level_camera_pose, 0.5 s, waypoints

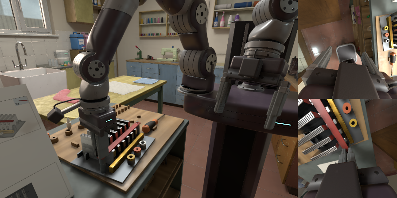R -125 278 371, 1 100 1, 75 0 -66, 8. L 206 151 332, -22 96 -19, -64 0 77, 94. Base. Camera 365, 0 33 94, 100 -1 0
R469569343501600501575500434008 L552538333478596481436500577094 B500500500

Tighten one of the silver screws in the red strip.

R469570343500600500576500435023 L551538333
